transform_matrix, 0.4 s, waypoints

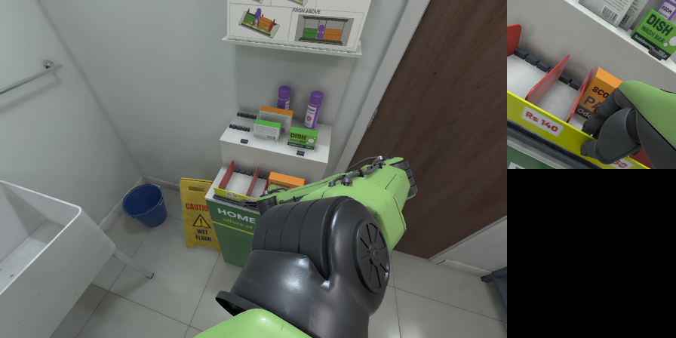R 236 -482 883, 9 -9 -99, 13 -99 10, 0, tips 15 40 125, 25 52 126, 6 53 125, -11 43 56. Base. Head -62 48. Camera 87 -71 1566, 31 -59 -74, -88 -47 0
matrix: 0.987 0.131 0.088 0.236 0.139 -0.986 -0.091 -0.482 0.075 0.102 -0.992 0.883; gripper: 0.000; thumb: 0.015 0.040 0.125; index: 0.025 0.052 0.126; middle: 0.006 0.053 0.125; ring: -0.011 0.043 0.056
base: 0.000 0.000 0.000
head: -1.081 0.837

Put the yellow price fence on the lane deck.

matrix: 0.987 0.131 0.089 0.239 0.139 -0.986 -0.090 -0.482 0.076 0.102 -0.992 0.884; thumb: 0.019 0.058 0.118; index: 0.021 0.043 0.122; middle: 0.005 0.046 0.121; ring: -0.011 0.042 0.056
head: -1.079 0.837
